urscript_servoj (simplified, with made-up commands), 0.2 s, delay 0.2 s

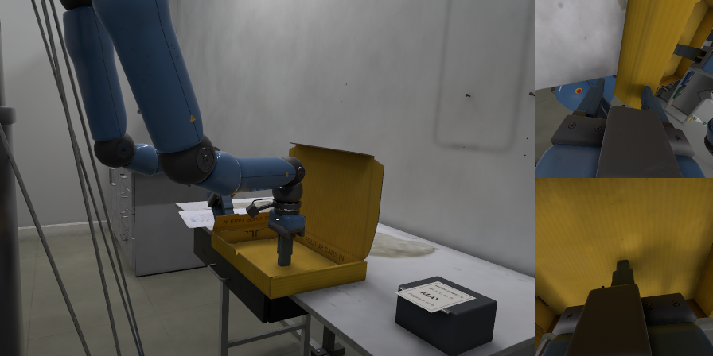R joints -24 17 70 0 -87 25, 494 -32 735, 1 0 -100, -1 -100 0, 0. L joints 20 4 85 38 -103 -17, 434 204 781, -1 -64 -76, -2 -76 65, 66. Torso joints 684. Base. Camera -4 -827 1087, 48 86 -15, 88 -48 4
right: servoj([-0.4151, 0.2880, 1.2296, 0.0001, -1.5145, 0.4287])
right: rq_move(255)
left: servoj([0.3530, 0.0785, 1.4854, 0.6647, -1.8041, -0.2955])
left: rq_move(77)
set_torso([0.684])
set_base([0.000, 0.000, 0.0000])

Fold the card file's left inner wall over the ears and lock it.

right: servoj([-0.4139, 0.2921, 1.1935, 0.0017, -1.4829, 0.4275])
left: servoj([0.2782, 0.0711, 1.4635, 0.6721, -1.7315, -0.2488])
left: rq_move(142)
set_torso([0.683])
set_base([0.000, 0.000, 0.0001])
